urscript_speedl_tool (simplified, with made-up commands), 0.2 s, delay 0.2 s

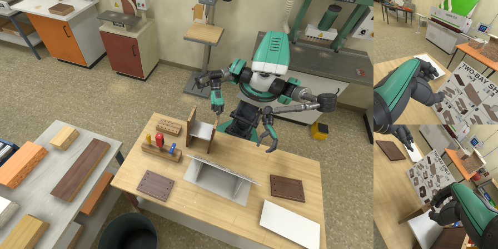R 218 876 770, 1 100 -7, 19 -7 -98, 14, tips 15 31 125, 23 59 124, 7 61 125, -10 40 66, -21 39 60. L 467 932 547, -55 58 -60, -70 9 71, 42, tips 15 -18 124, 21 -75 126, 3 -75 125, -13 -76 122, -28 -78 109. Base. Camera 1209, 2 80 60, 100 -3 0

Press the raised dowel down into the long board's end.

right: speedl(in_tool([-0.004, 0.005, 0.008, 0.00, 0.00, 0.00]), a=5)
right: rq_move(211)
right: set_thumb([0.000, 0.000, 0.000])
right: set_index([0.000, 0.007, -0.001])
right: set_middle([0.000, 0.000, 0.000])
right: set_ring([0.000, 0.000, 0.000])
right: set_little([0.000, 0.000, 0.000])
left: speedl(in_tool([0.000, 0.000, 0.000, 0.00, 0.00, 0.00]), a=5)
left: rq_move(142)
left: set_thumb([0.000, 0.000, 0.000])
left: set_index([0.000, 0.000, 0.000])
left: set_middle([0.000, 0.000, 0.000])
left: set_ring([0.000, 0.000, 0.000])
left: set_little([0.000, 0.000, 0.000])
set_base([0.000, 0.000, 0.00])
